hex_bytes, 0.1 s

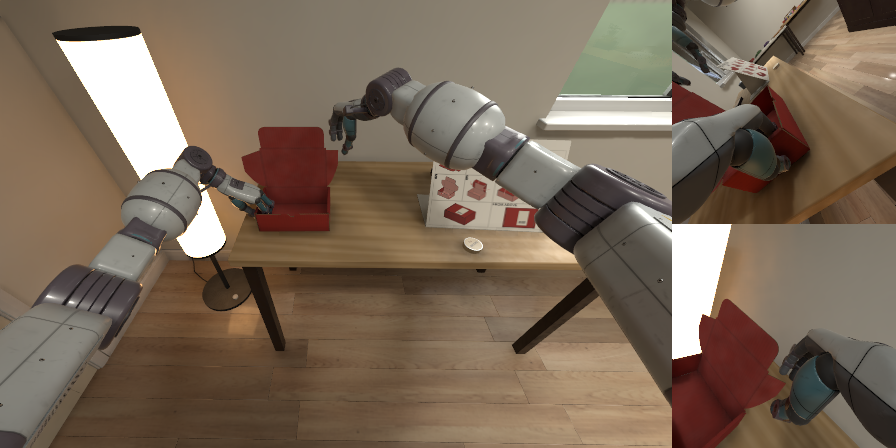R 15 368 773, -18 97 19, -41 -25 88, 46, tips 21 25 153, 30 91 155, 6 92 154. L -274 594 679, 11 98 18, -99 11 3, 4, tips 22 -58 151, 29 -83 154, 6 -83 154. Base. Head 0 43. Camera 1411, 0 68 73, 100 0 0

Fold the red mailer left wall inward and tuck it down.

7FA84481E7F080881E9C1800800800800800800800800800800800800800800800FF6800800800800800800800800800800800800800800
